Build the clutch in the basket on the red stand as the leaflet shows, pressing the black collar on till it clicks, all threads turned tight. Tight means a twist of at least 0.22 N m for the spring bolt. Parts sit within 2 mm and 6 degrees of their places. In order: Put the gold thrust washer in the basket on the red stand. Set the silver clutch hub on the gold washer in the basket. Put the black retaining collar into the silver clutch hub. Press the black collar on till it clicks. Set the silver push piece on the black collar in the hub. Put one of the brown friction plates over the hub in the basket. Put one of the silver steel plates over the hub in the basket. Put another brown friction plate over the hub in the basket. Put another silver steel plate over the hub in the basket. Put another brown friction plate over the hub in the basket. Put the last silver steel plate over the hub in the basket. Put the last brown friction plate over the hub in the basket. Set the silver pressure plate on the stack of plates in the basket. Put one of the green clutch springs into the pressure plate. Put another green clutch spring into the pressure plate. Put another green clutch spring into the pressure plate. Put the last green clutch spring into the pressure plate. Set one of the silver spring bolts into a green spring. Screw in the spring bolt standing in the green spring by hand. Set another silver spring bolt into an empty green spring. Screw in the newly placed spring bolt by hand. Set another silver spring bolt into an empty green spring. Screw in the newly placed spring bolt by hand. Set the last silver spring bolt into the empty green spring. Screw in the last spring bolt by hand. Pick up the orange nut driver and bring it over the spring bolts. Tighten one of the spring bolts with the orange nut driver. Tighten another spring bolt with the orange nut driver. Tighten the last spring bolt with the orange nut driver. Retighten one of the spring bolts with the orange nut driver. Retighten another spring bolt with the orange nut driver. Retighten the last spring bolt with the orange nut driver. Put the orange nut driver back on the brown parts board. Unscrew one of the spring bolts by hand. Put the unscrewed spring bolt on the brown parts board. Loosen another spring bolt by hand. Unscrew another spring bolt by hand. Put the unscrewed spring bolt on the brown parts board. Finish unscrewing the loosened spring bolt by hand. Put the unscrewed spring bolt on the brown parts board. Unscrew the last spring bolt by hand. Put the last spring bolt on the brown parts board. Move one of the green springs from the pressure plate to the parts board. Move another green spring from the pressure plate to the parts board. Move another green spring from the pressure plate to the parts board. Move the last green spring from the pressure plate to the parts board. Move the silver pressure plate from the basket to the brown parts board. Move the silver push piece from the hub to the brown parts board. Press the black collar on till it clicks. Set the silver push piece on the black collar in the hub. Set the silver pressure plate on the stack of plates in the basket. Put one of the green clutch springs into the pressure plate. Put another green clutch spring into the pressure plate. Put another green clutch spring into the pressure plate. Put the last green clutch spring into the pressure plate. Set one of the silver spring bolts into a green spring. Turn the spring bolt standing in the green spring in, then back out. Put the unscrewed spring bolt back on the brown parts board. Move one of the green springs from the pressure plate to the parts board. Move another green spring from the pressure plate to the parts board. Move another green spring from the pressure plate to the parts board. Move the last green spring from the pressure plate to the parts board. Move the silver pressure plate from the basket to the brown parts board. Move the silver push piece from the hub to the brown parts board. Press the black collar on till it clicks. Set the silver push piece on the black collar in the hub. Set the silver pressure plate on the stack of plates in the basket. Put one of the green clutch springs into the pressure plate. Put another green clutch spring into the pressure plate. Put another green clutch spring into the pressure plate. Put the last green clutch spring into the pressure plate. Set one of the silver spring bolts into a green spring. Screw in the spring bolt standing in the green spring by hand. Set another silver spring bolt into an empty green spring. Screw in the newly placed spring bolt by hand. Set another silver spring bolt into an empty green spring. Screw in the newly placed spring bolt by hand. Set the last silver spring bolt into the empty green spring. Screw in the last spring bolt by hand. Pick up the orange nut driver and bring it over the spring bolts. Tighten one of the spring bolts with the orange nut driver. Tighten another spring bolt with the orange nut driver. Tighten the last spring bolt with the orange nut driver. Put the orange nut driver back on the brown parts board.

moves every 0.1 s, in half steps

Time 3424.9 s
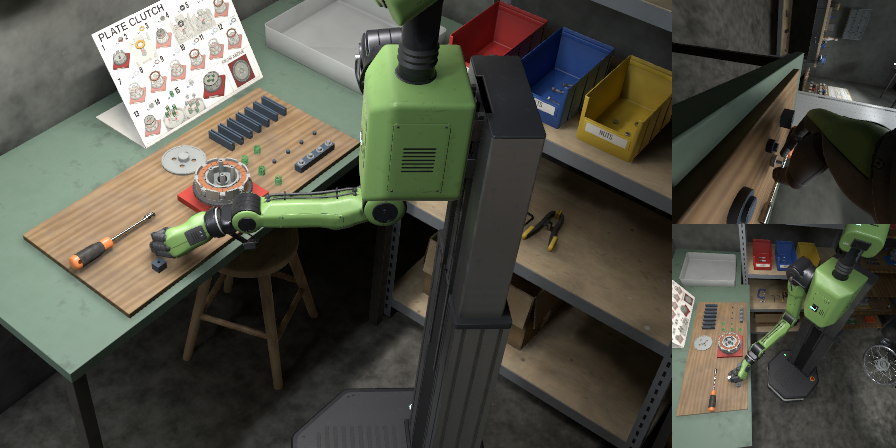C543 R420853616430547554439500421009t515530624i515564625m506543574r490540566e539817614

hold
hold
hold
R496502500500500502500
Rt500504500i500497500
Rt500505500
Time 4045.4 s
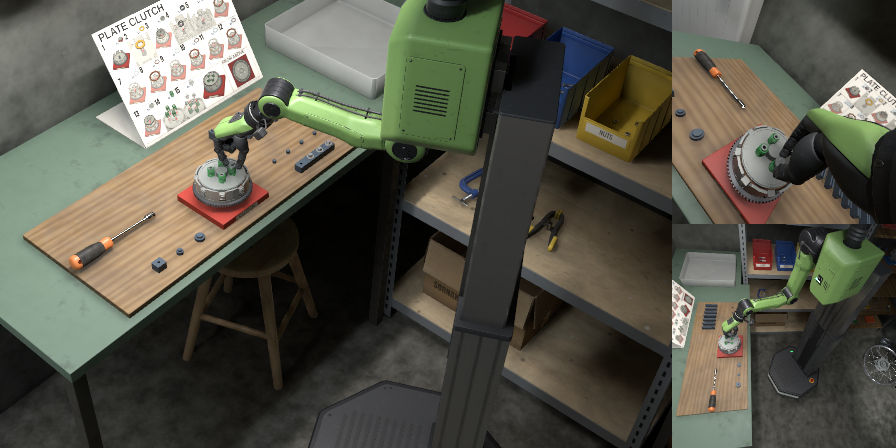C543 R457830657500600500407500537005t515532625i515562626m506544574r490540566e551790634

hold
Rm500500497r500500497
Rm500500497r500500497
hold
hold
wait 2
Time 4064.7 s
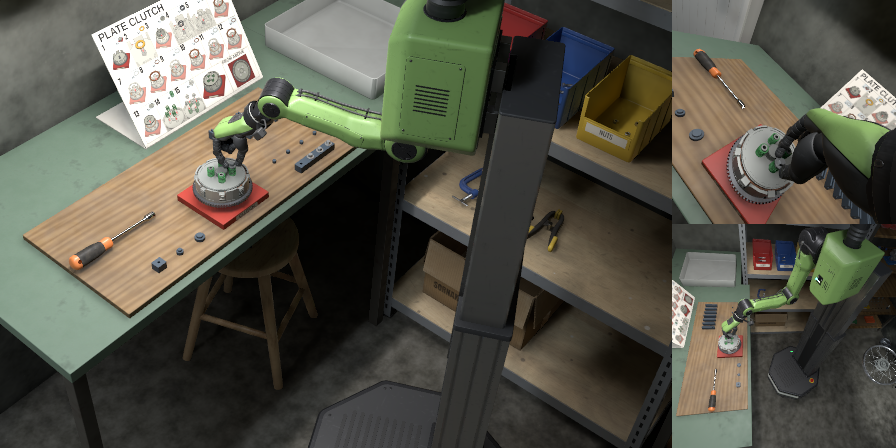C543 R456830657500600500407500537001t507535624i522558625m506545577r490540568e551790634

Rt509502499i494499499
Rt509503499i495498499
hold
Rt504499500i498502500
Rt503496500i499505500
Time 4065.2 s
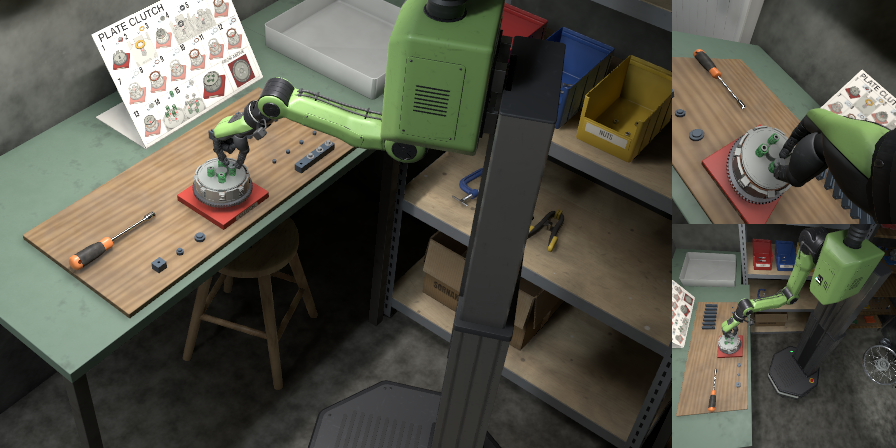C543 R456830657500600500407500537006t515532624i516561625m506545577r490540568e551790634

Rt502495500i499506500
Rt498496500i501505500
Rt492499500i507501500
Rt487504500i512497500
Rt487507500i512493500
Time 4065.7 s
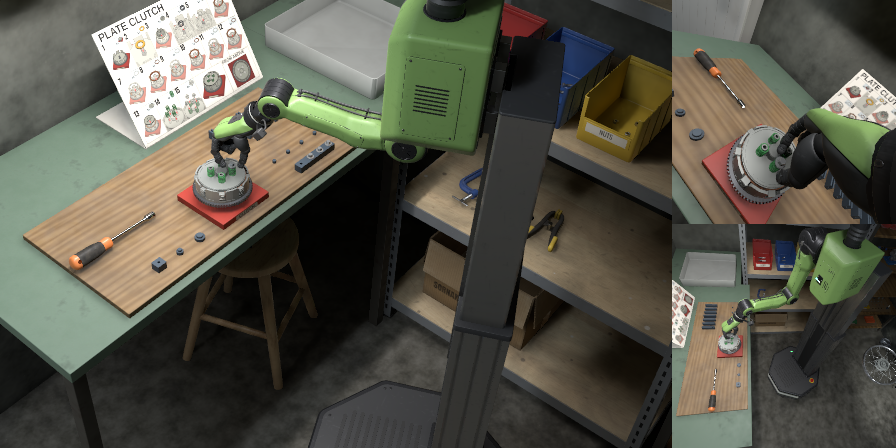C543 R456830657500600500407500537009t506530624i525564625m506545577r490540568e551790634

Rt493507500i507493500
Rt500507500i501493500
Rt504507500i496493499
Rt505507500i495494499
Rt505503500i497497499
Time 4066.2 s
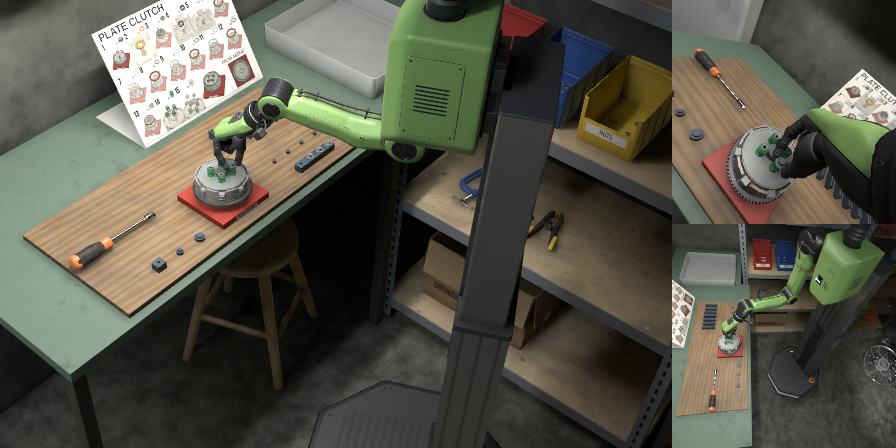C543 R456830657500600500407500537000t503538625i526556625m506545577r490540568e551790634

Rt506502500i498498499
Rt506501499i497499499
Rt507501499i496499499
Rt508501499i495499499
Rt509502499i495499499
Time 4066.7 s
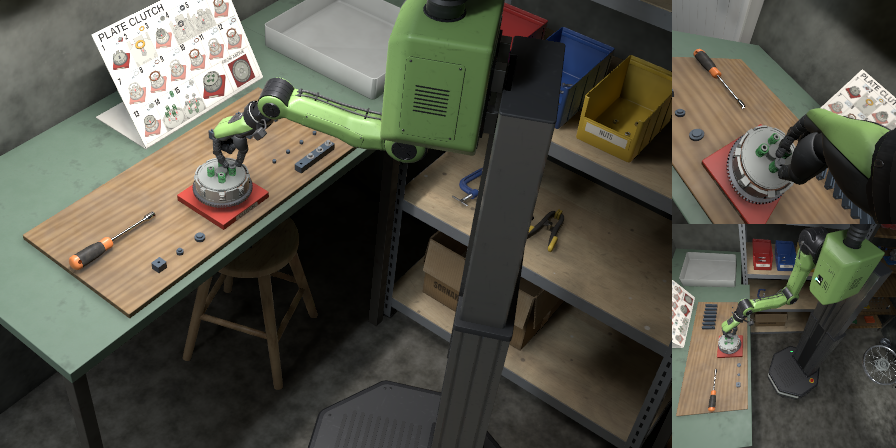C543 R456830657500600500407500537002t508534624i521559625m506545577r490540568e551790634

Rt509503499i495498499
Rt508504499i495497499
Ri497497499
Rt503497500i498503500
Rt502495500i499506500
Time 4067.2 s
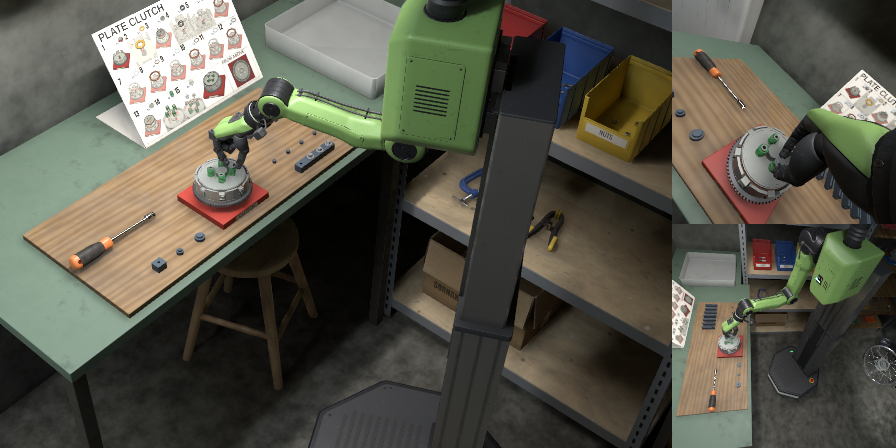C543 R456830657500600500407500537006t515532624i515561625m506545577r490540568e551790634

Rt501495500i500506500
Rt495497500i505503500
Rt489502500i511499500
Rt486506500i513495500
Rt490508500i509493500
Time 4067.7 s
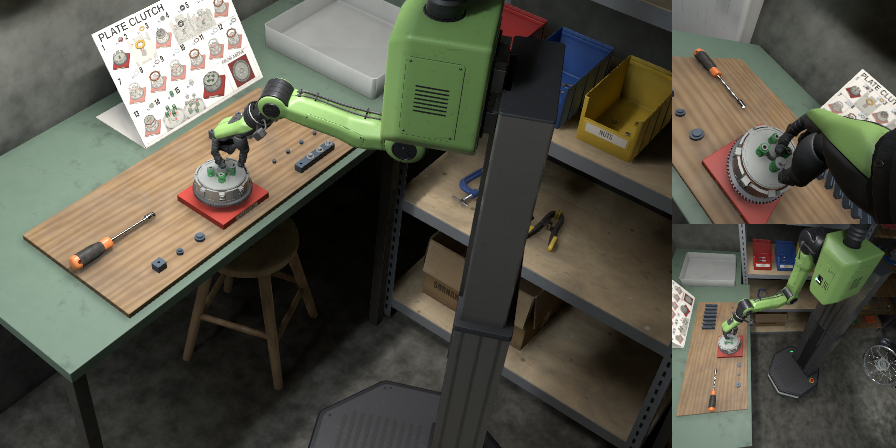C543 R456830657500600500407500537007t503531625i528563625m506545577r490540568e551790634

Rt497507500i503493500
Rt503507500i497493499
Rt506507499i496493498
Rt505504500i496496499
Rt505502500
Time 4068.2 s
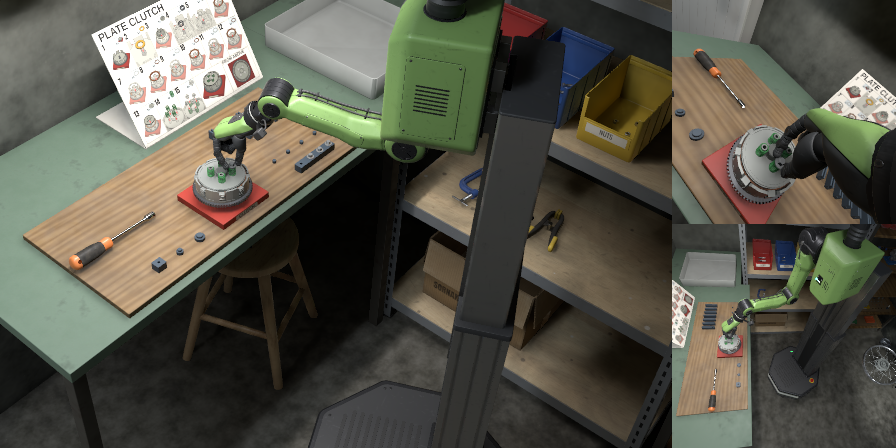C543 R456830657500600500407500537000t504538625i526556625m506545577r490540568e551790634

Rt506502499i497499499
Rt507501499i496499499
Rt508501499i495499499
Rt509502499i495499499
Rt509502499i495499499
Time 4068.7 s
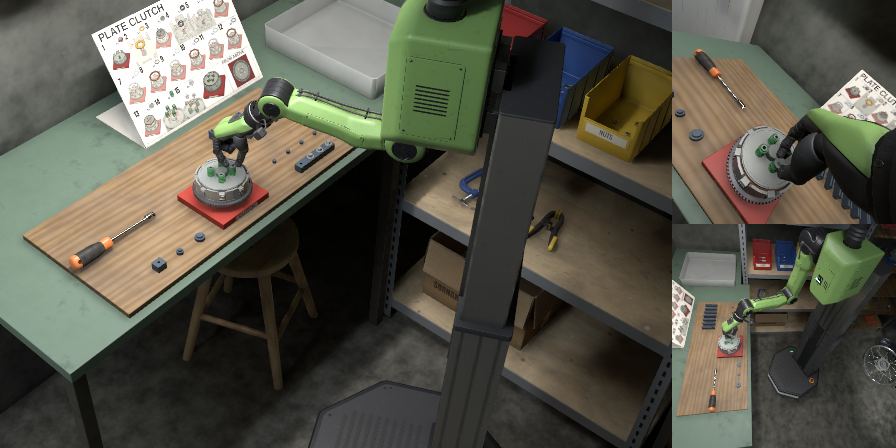C543 R456830657500600500407500537002t509534624i520559625m506545577r490540568e551790634

Rt508503499i495498499
Rt507504499
Rt504498500i498503500
Rt502495500i499506500
Rt501495500i499506500
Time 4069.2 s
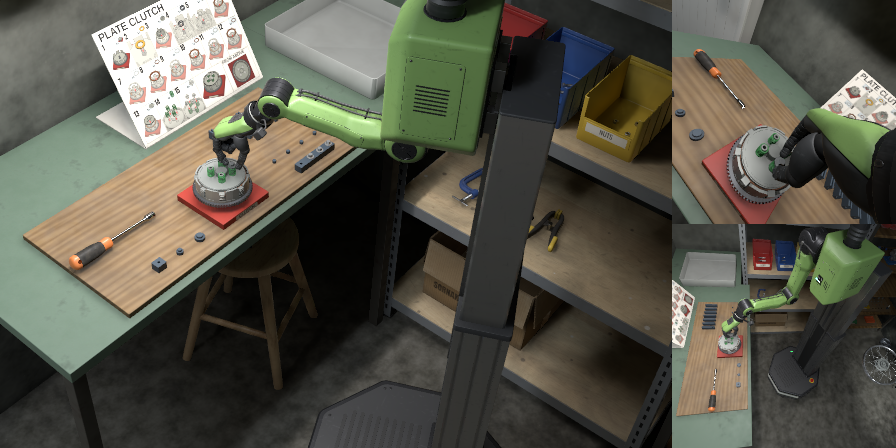C543 R456830657500600500407500537009t516530624i515563624m506545577r490540568e551790634

Rt497496500i503504500
Rt491500500i508500500
Rt487504500i513496500
Rt488507500i512494500
Rt494508500i506493500
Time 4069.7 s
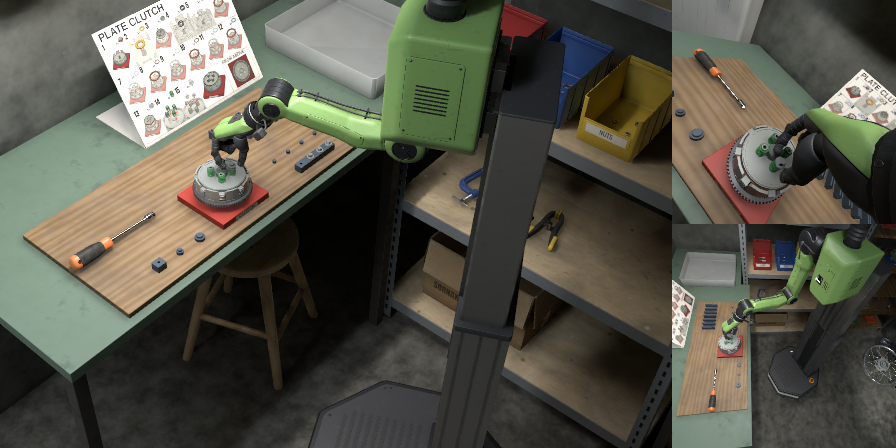C543 R456830657500600500407500537005t502533625i529561625m506545577r490540568e551790634

Rt501508500i499493500
Rt505507500i495493499
Rt506504500
hold
Rt505502499i497498499
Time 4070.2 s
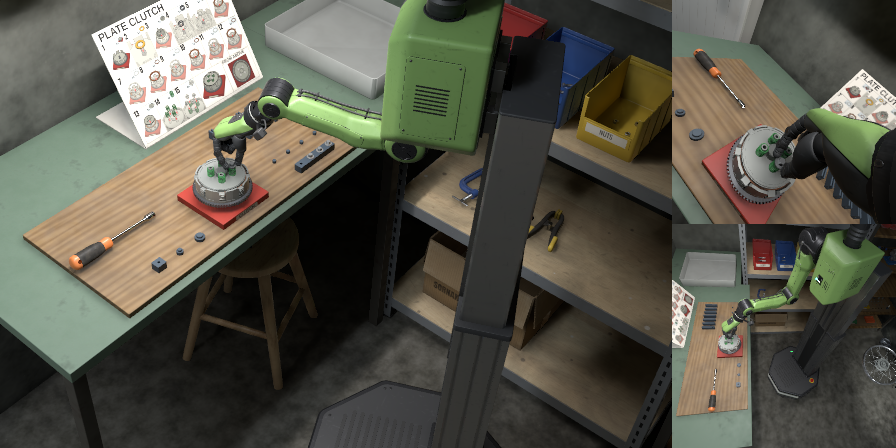C543 R456830657500600500407500537000t504538625i526556625m506545577r490540568e551790634

Rt506501499i496499499
Rt507501499i495499499
Rt508501500i495500499
Rt509502499i495499499
R500504500t509502499i495499499
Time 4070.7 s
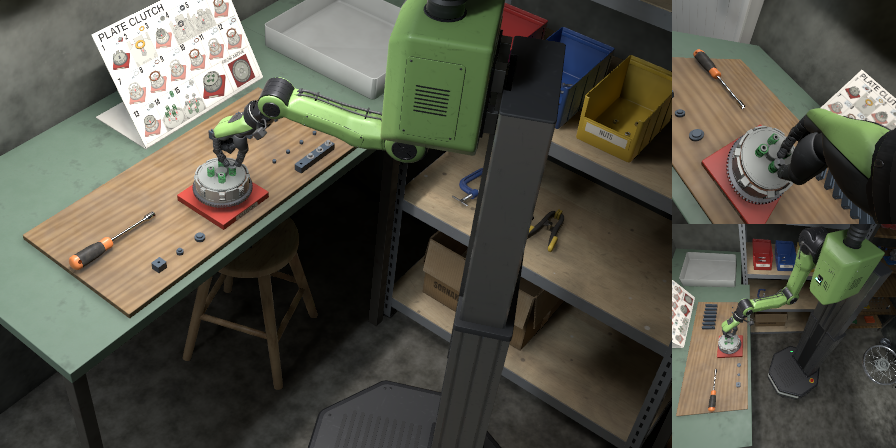C543 R456830657500600500407500537001t510535624i519558624m506545577r490540568e551790634

Rt509503499
R500504498500500500500t506498501i498503501
Rt504496501i499506501
R500506500t503494501i499507501
Rt499495500i501505500
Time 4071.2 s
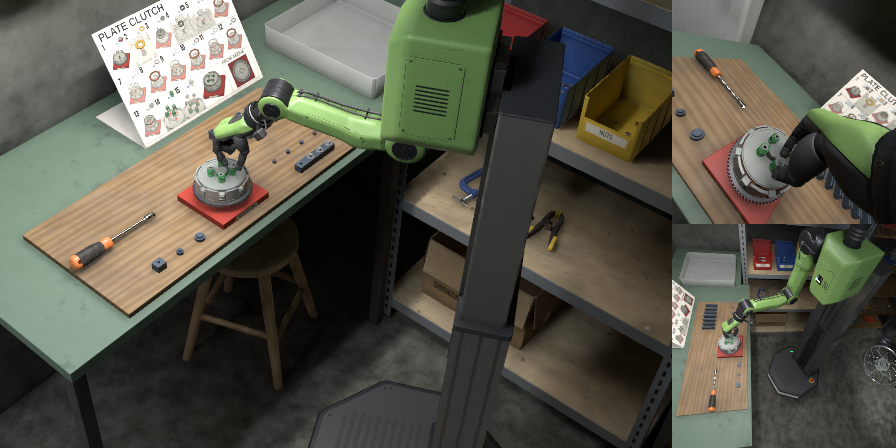C543 R456831657500600500407500536010t516529625i515564625m506545577r490540568e551790634

Rt493498500i506502500
Rt487503500i511498500
Rt486507500i512494500
Rt491508500i508493500
Rt499507499i502493499
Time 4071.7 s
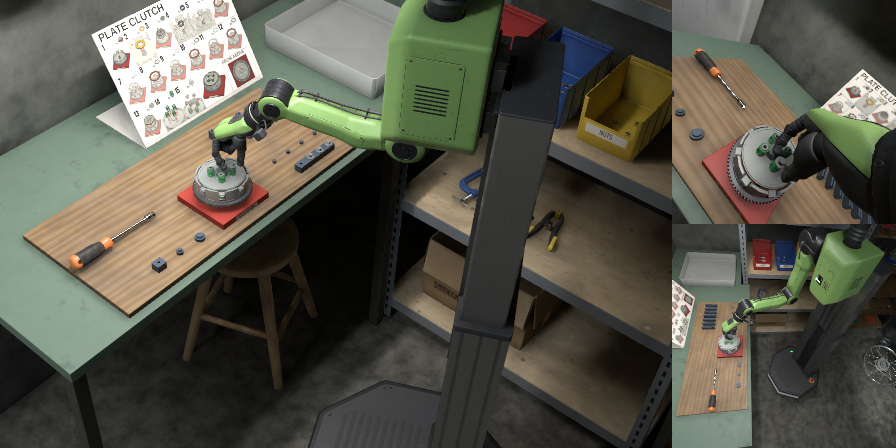C543 R456831657500600500407500537003t500534625i529560625m506545577r490540568e551790634

Rt504507499i497493499
Rt506507499i495493499
Rt505503500i496497499
Rt505502500
Rt506502500i497498499
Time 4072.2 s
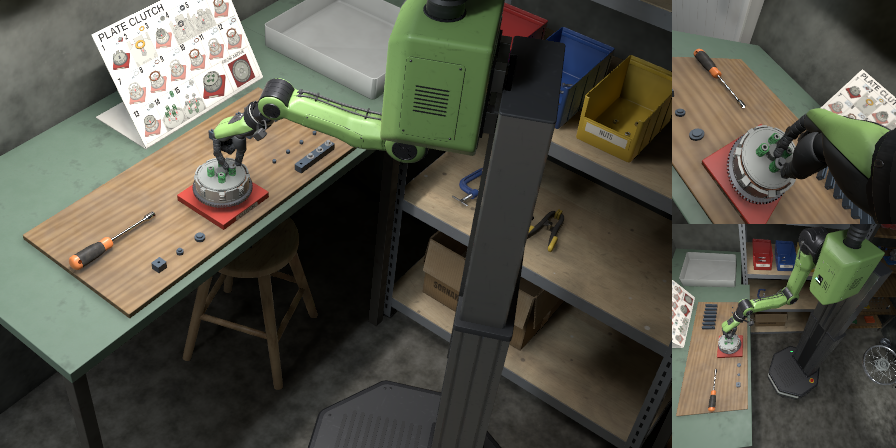C543 R456830657500600500407500537000t504537625i525557625m506545577r490540568e551790634

Rt507501499i496499499
Rt508501499i495499499
Rt510502499i495498499
Rt509503499i495497499
Rt509504499i496497499
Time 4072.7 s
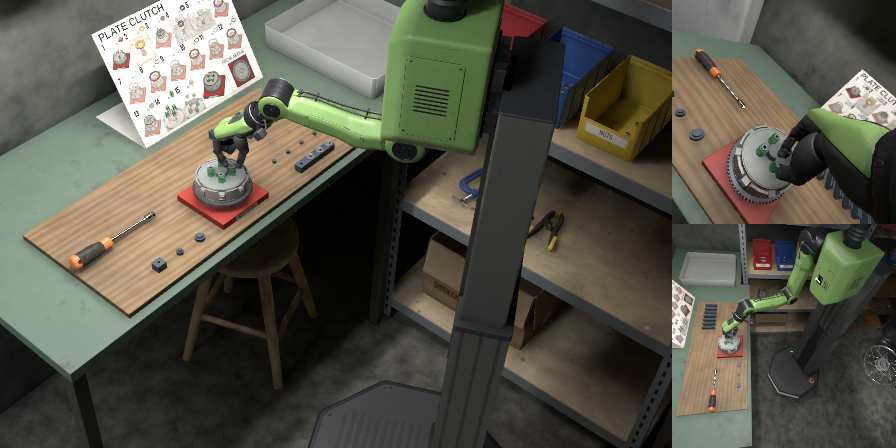C543 R456830657500600500407500536005t512533625i518560625m506545577r490540568e551790634

hold
Rt504499500i498502500
Rt502496500i499505500
Rt501496500i499505500
Rt496497500i504503500
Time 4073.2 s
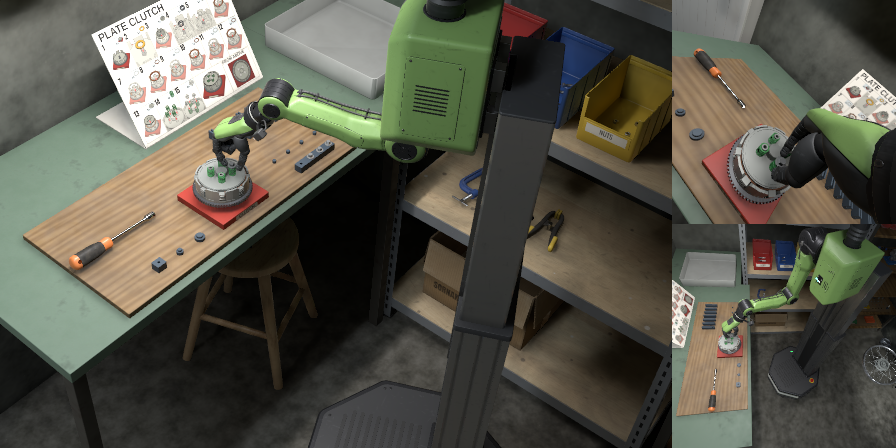C543 R456831657500600500407500537011t516529625i515565625m506545577r490540568e551790634

Rt489501500i509499500
Rt486505500i513495500
Rt488507500i510494500
Rt496507499i505494499
Rt502508499i498493499
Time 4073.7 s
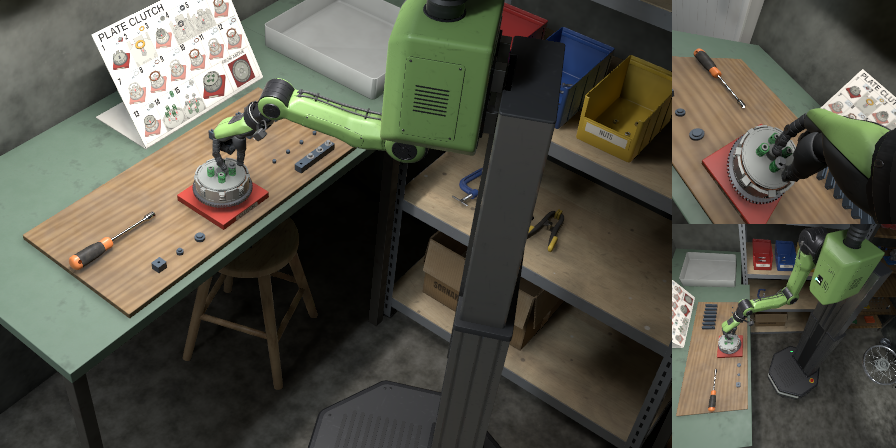C543 R456831657500600500407500537001t501536625i529559625m506545577r490540568e551790634

Rt506507499i496493498
Rt506504500i496495499
hold
Rt505502500i498498499
Ri498498499
Rt505502500i497498499
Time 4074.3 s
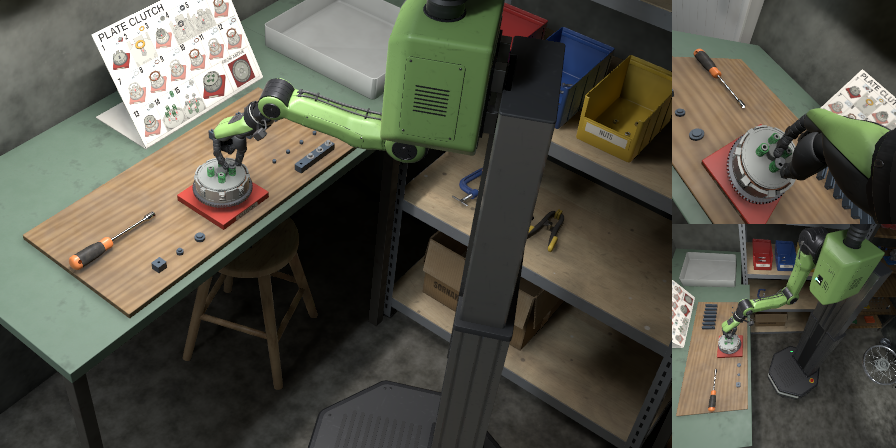C543 R456830657500600500407500537000t504537625i525557625m506545577r490540568e551790634

Rt506502499i497498499
Ri497498499
Rt506502499
Ri498498499
Rt502499500i500502500
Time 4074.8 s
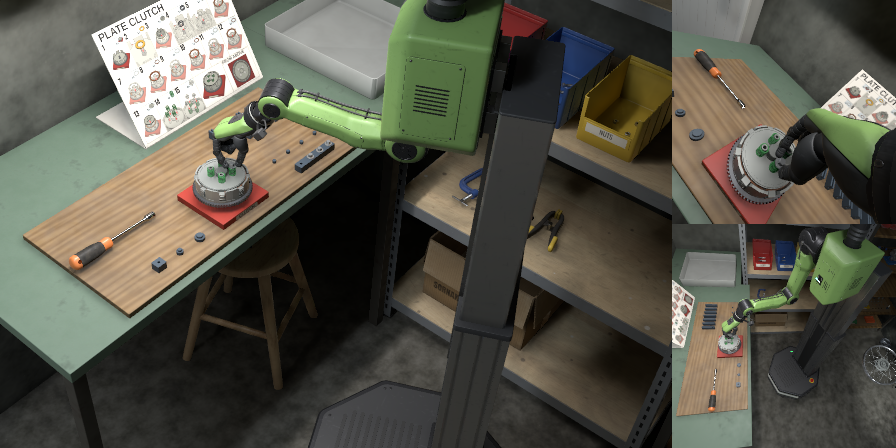C543 R456830657500600500407500536002t507535624i522559625m506545577r490540568e551790634

Rt500497500i502504500
Rt499496500i503505500
Rt498497500i503503500
Rt496500500i503500500
Rt495503500i504497500
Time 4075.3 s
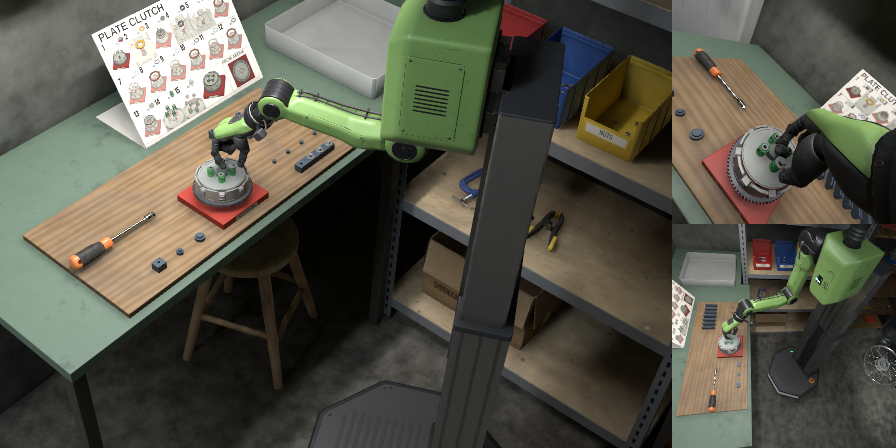C543 R456831657500600500407500537007t504531624i527563625m506545577r490540568e551790634

Rt495504500i504496500
Rt498504500i502496500
Rt502505500i499495499
Rt505506500i496494499
Rt506506500i495494499
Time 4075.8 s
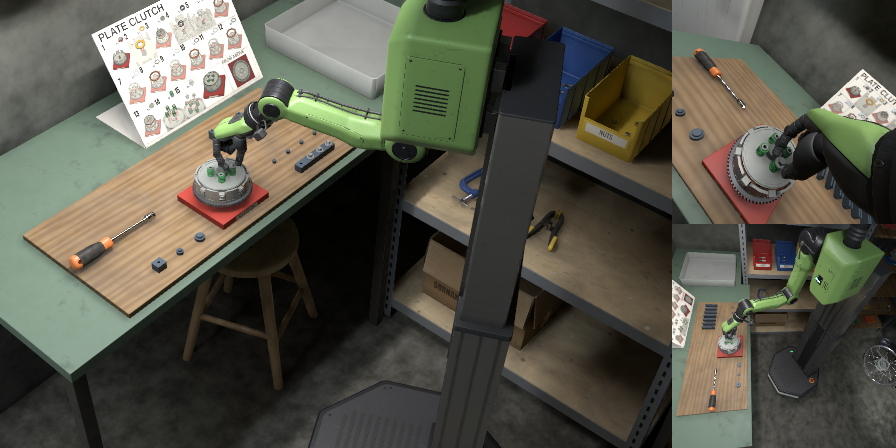C543 R456831657500600500407500537000t503538624i527556624m506545577r490540568e551790634

Rt505503500i497497499
Ri498498499
hold
hold
Rt505503500
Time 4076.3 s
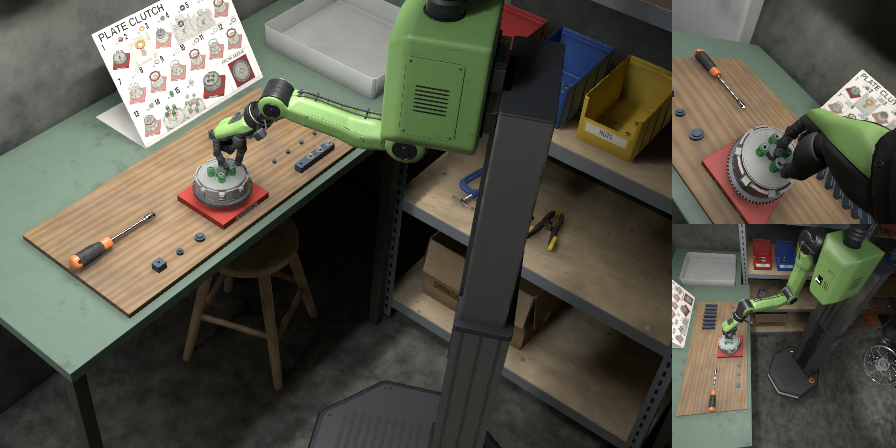C543 R456830657500600500407500536000t504538624i526556624m506545577r490540568e551790634

hold
Rt505502500i498498499
hold
hold
Rt502503500i500498500
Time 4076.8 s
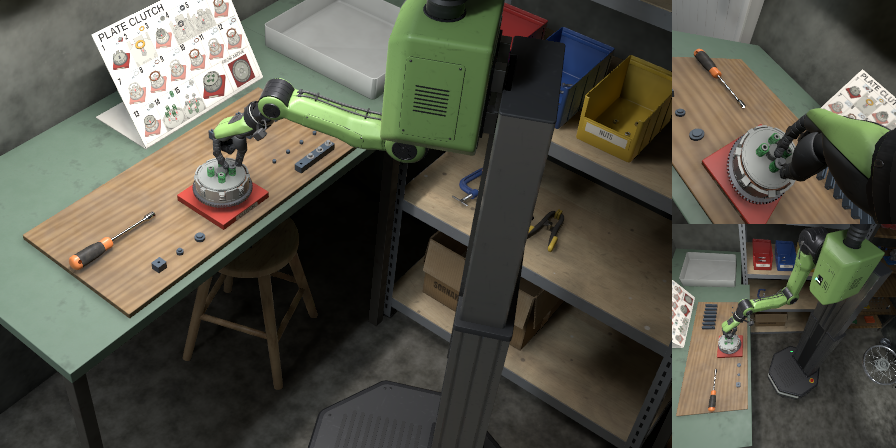C543 R456830657500600500407500536000t505536625i525557625m506545577r490540568e551790634

Rt499499500i502501500
Rt497497500i504504500
Rt498496500i502505500
Rt503494500i498506500
Rt508494500i492505500
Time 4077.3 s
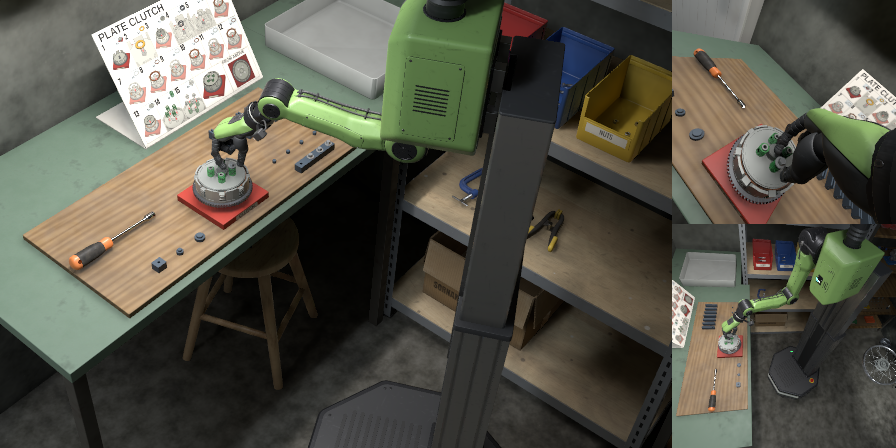C543 R456831657500600500407500537007t504532625i526563625m506545577r490540568e551790634

Rt511495500i490504500
Rt499501500i501500500
Rt501500500i498500501m500499499r500500499
Rt504499500i495501501m500499497r500500498
hold
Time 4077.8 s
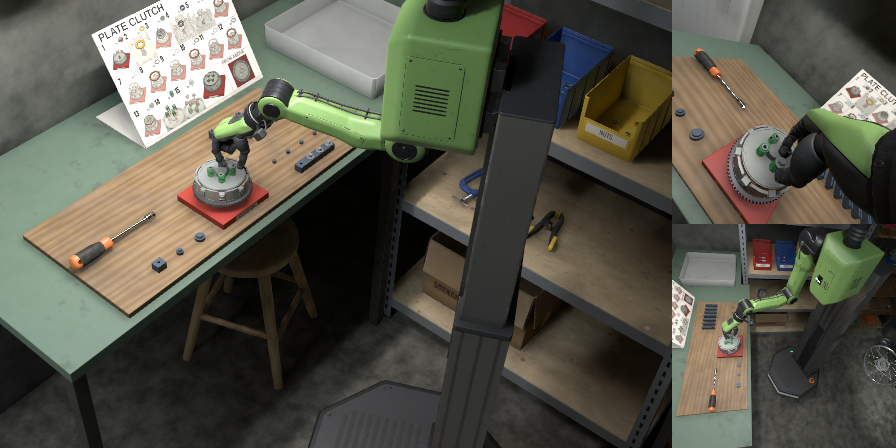C543 R456831657500600500407500537011t512529625i517566626m506544575r490540567e551790634

Rt504499500i496499500
hold
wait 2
Rt501507500i501493500
hold
Rt501507500i501493500
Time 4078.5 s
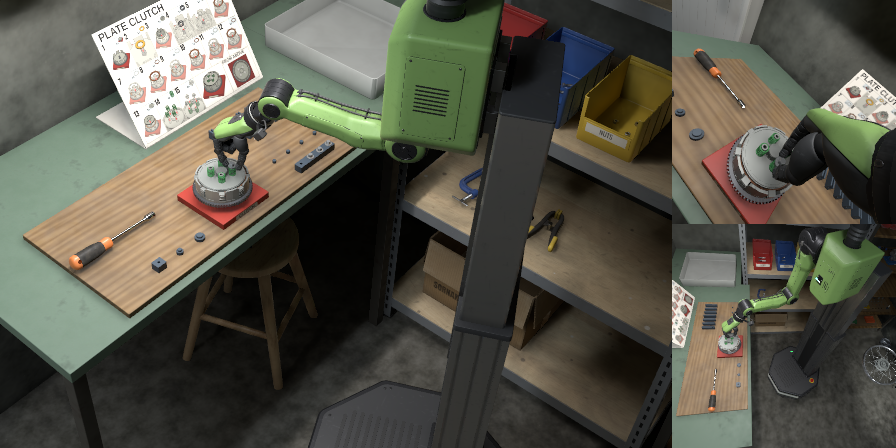C543 R456830657500600500407500537006t515531625i516561626m506544574r490540566e551790634

Rt500504498i500495498
Rt501506498i501494498m500500498r500500498
Rm500500497r500500497
Rm500500497r500500497
Rm500500497r500500497
hold
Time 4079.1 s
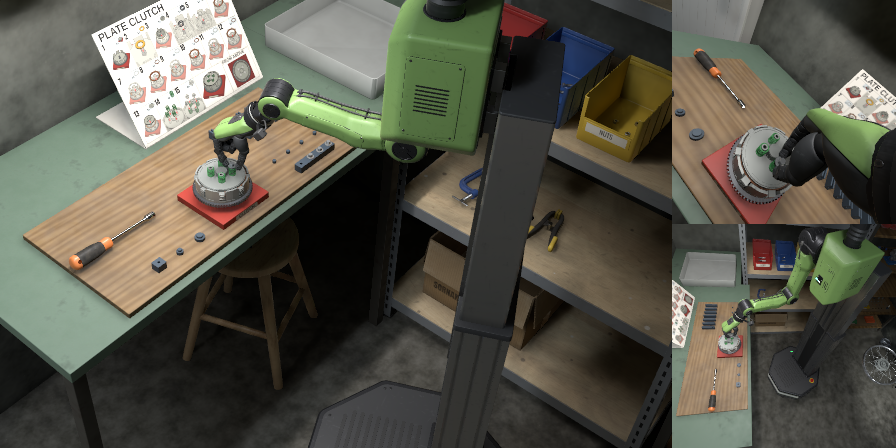C543 R456831657500600500407500537006t515532625i516561626m507544570r490540562e551790634

hold
Rm500500498r500501499
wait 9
Rt500502499i500498499m500500501r500500501
Rt500496500i500504500m500500502r500500502
Rt499495500i501505500m500500503r500500503
Rt494497500i505503500m500500503r500500503
Rt490502500i510499500m500500503
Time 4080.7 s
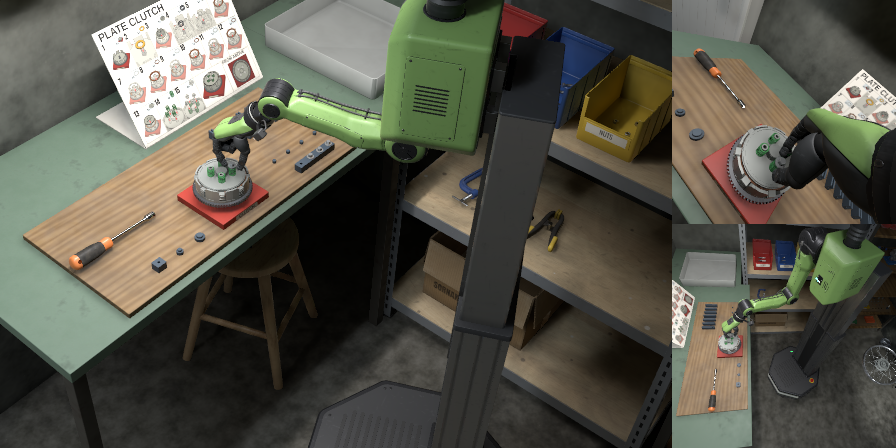C543 R456831657500600500407500537012t513528625i518565626m507544571r490541564e551790634

Rt488506500i512494500r500500502
Rt491507500i508493500m500500502
Rt497507500i502493500r500500502
Rt503507500i498493499
Rt506507500i496493499m500501501
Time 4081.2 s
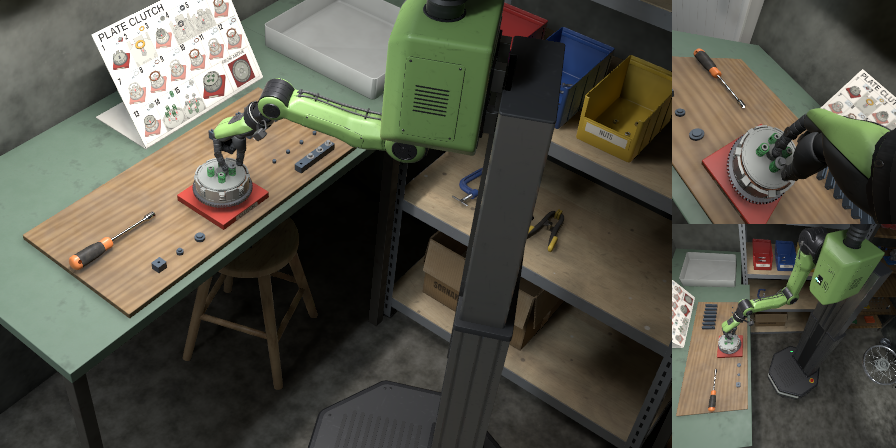C543 R456831657500600500407500537000t502536625i528556626m507544574r490541567e551790634

Rt506504500i497496499
Rt505502500i497497499
Rt506502500i497498499r500500501
Rt507501499i496498498m500500501
Rt508501499i495498499
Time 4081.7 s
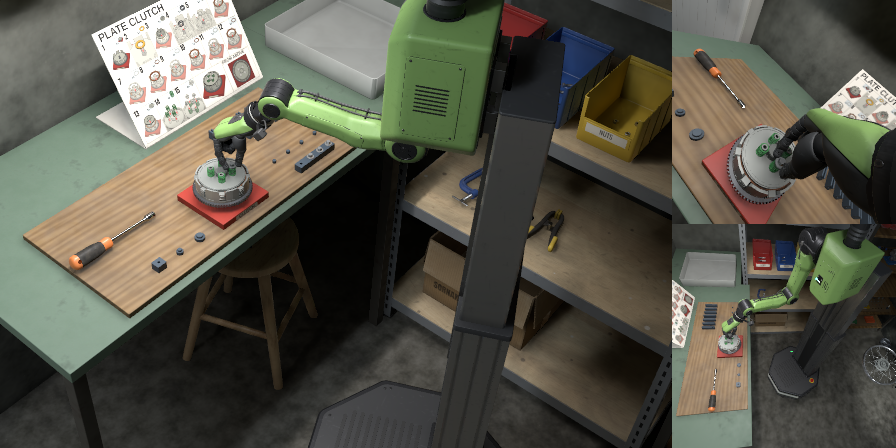C543 R456830657500600500407500537000t505536625i525557626m507545575r490541567e551790634

Rt509502499i494498499
Rt509503499i494497499
Rt508504499i495496498
Rt507505498
Rt504499500i498501500
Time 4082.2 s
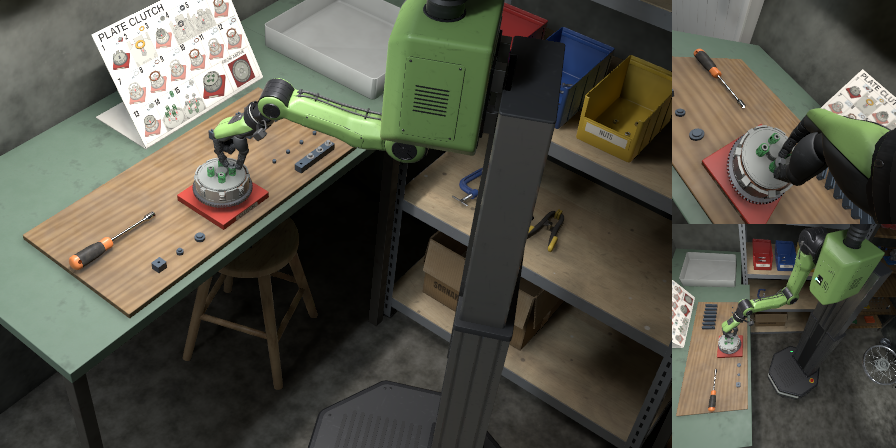C543 R456830657500600500407500536006t514532625i516561626m507545576r490541568e551790634

Rt503496500i499504500
Rt501496500i499505500
Rt497497500i503503500
Rt490500500i508500500
Rt486504500i512496500
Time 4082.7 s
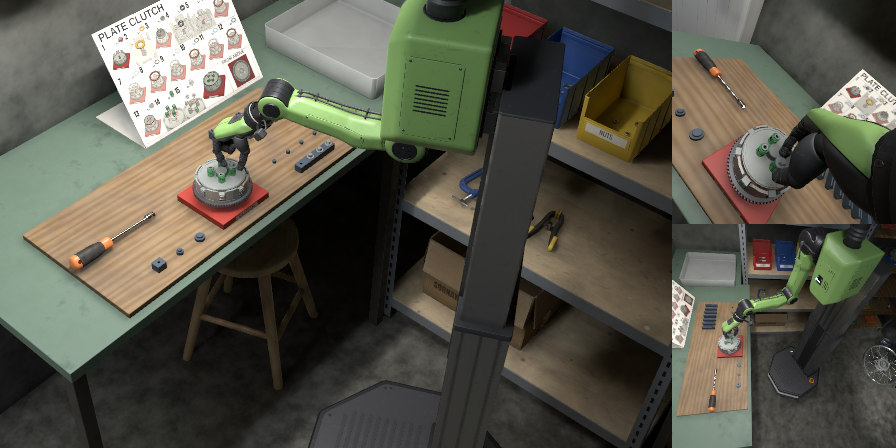C543 R456831657500600500407500537012t512528625i519565626m507545576r490541568e551790634

Rt487507500i511494500
Rt494508500i506493500
Rt501508499i500493499
Rt506508499i496493498
Rt507504500i496495499
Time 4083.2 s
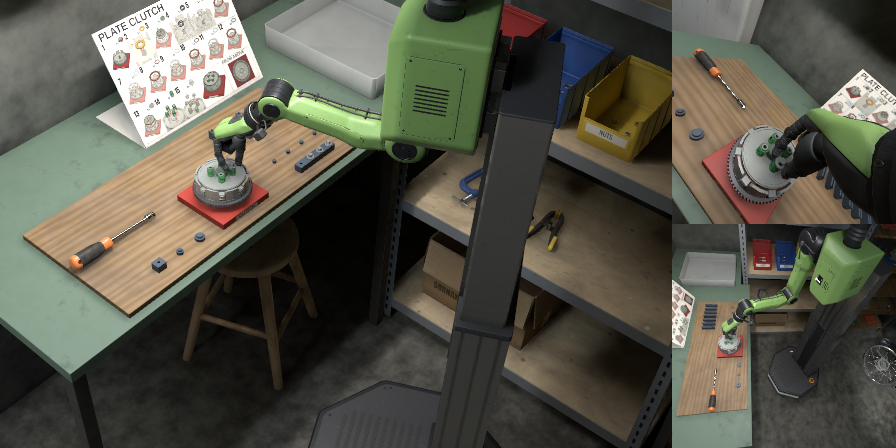C543 R456831657500600500407500537000t503538625i527556626m507545576r490541568e551790634

Ri497497499
Rt506502500i497497499
Rt506502500i496498499
Rt507501499i495498499
Rt509502499i495498499
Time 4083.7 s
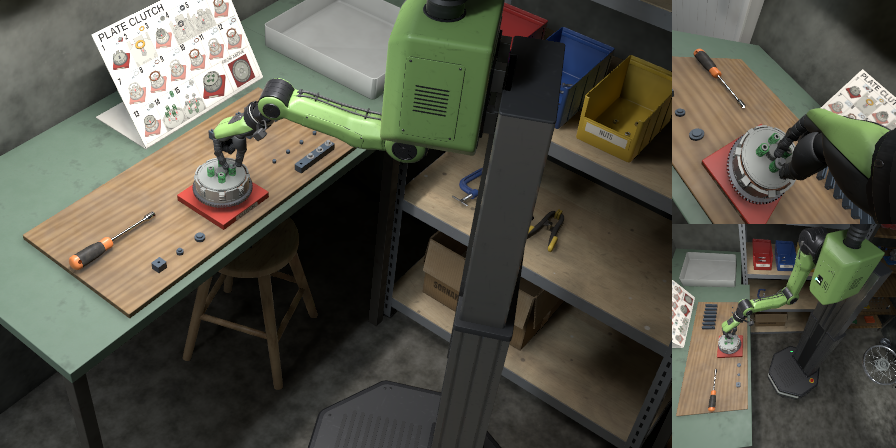C543 R456830657500600500407500536001t506535625i523558626m507545576r490541568e551790634

Rt510502499i495497499
Rt509503499i495496498
Rt508505498
Rt504500500i497500500
Rt503498500i499503500
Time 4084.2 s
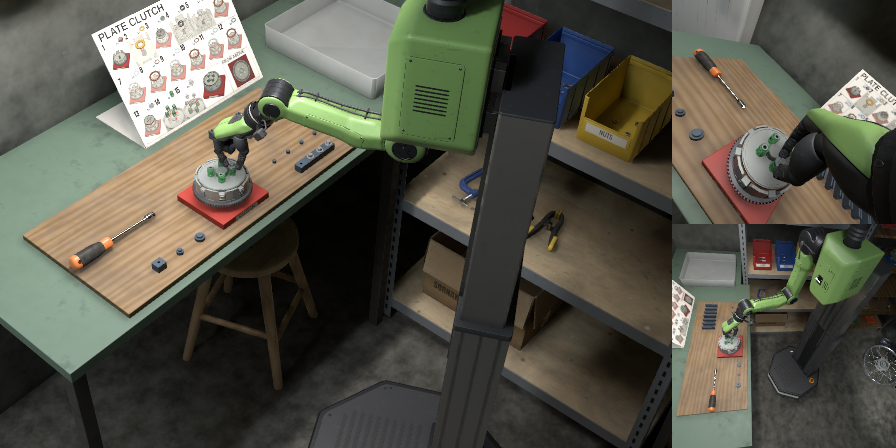C543 R456830657500600500407500536006t515532625i516561626m507545576r490541568e551790634

Rt502495500i499505500
Rt499496500i501504500
Rt493498500i506501500
Rt487503500i511497500
Rt486507500i512494500
